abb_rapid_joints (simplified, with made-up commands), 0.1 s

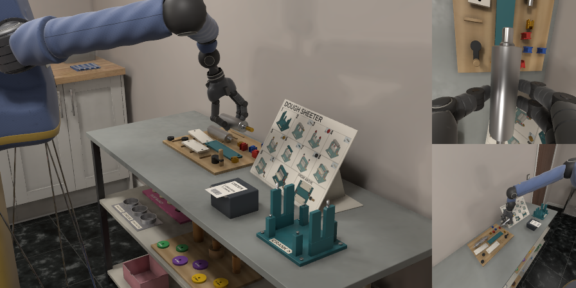R joints 106 38 -112 113 -67 -11 149, 787 -153 190, 33 4 -94, 91 25 33, 37, tips 0 -30 176, 15 29 178, -15 29 178. Torso joints 749. Base. Camera 195 -2004 812, 26 90 -34, 96 -28 -3
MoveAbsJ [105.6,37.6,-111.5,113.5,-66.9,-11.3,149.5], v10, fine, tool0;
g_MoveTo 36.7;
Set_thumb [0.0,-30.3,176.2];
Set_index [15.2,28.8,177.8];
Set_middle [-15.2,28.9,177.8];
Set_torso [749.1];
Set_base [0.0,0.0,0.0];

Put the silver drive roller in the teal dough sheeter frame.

MoveAbsJ [107.7,42.2,-112.7,115.0,-68.1,-9.9,146.4], v300, fine, tool0;
g_MoveTo 21.8;
Set_thumb [0.0,-4.1,166.4];
Set_index [15.2,7.4,170.9];
Set_middle [-15.2,8.3,171.1];
Set_torso [748.3];
Set_base [0.0,0.1,0.0];
